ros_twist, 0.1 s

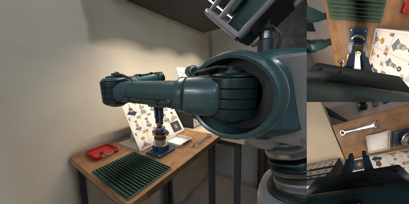R 408 -242 1070, 0 -1 -100, -1 100 -1, 26. L 443 17 1035, 0 0 -100, 99 -15 0, 16. Base. Camera -59 558 1227, 70 -71 -13, -72 -70 -6

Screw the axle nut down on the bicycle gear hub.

right_twist: {linear: {x: 0.000, y: 0.000, z: 0.000}, angular: {x: 0.00, y: 0.00, z: 0.00}}
right_gripper: {position: 0.026}
left_twist: {linear: {x: 0.000, y: 0.000, z: 0.000}, angular: {x: 0.02, y: -0.01, z: -2.15}}
left_gripper: {position: 0.008}
cmd_vel: {linear: {x: 0.000, y: 0.000}, angular: {z: 0.00}}
